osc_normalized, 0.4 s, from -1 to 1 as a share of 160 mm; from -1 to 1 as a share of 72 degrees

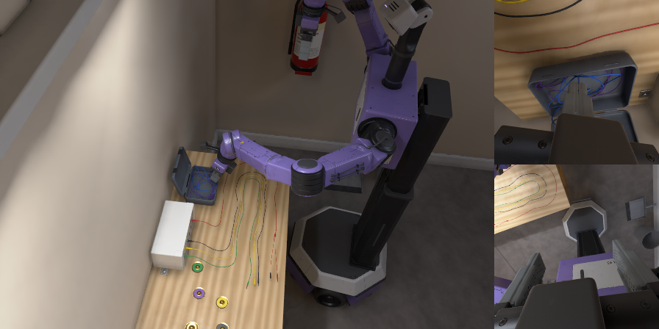R 356 43 523, 0 0 -100, 0 -100 0, 94. L 588 293 65, 30 4 -95, 22 97 11, 0. Base. Camera 290 1276 1333, 12 -64 -76, -97 -24 5

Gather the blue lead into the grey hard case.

[0.000, 0.000, 0.000, 0.000, 0.000, 0.000, -1.00, 0.033, 0.232, -0.148, -0.008, 0.050, -0.004, 1.00, 0.000, 0.000, 0.000]
